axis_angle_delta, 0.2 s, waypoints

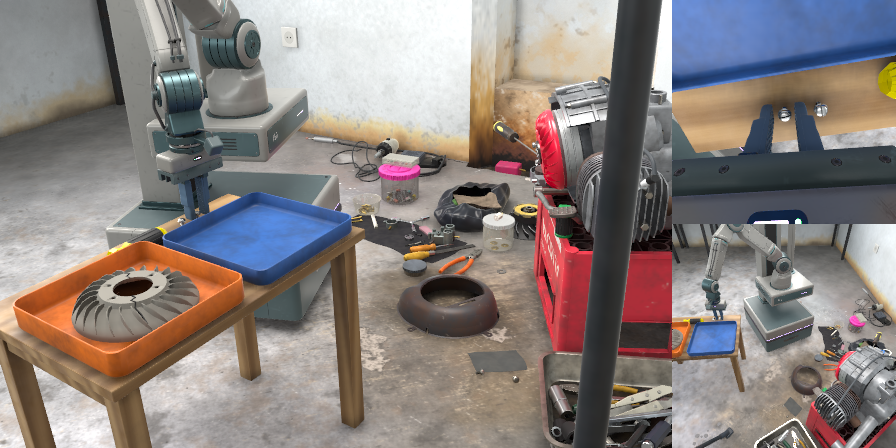R 162 -488 441, -1 0 -100, -45 -89 0, 21. Base. Camera 746 -1589 952, -25 87 -42, 97 25 -6

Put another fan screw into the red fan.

position: 0.0 0.0 0.3
base: 0.0 0.0 0.0
